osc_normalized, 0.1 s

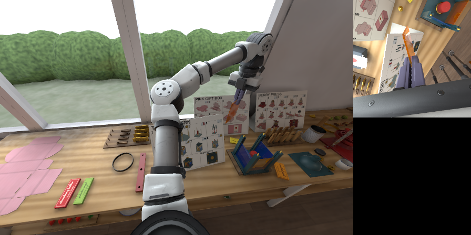R 686 -343 391, -1 0 -100, -80 -60 1, 2. Base. Head -7 39. Camera 255 -10 674, 77 -9 -63, -12 -99 0

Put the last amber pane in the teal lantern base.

[-0.030, -0.134, -0.048, 0.003, -0.006, -0.142, 1.00, 0.000, 0.000, 0.000, 0.000, 0.000]
